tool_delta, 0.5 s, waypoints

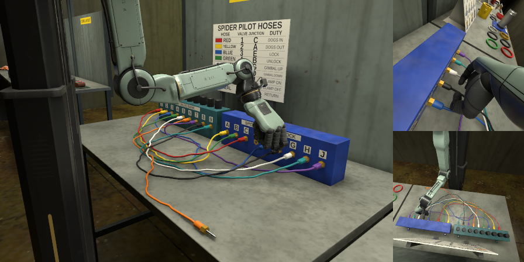R 235 334 917, 4 97 24, 57 17 -80, 11, tips 22 35 128, 24 78 130, 8 53 89, -13 48 80. Base. Camera 415, 0 29 96, 100 0 0

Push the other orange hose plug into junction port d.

R358547454492495558501t500500500i500500500m500500500r500500500 B500500500
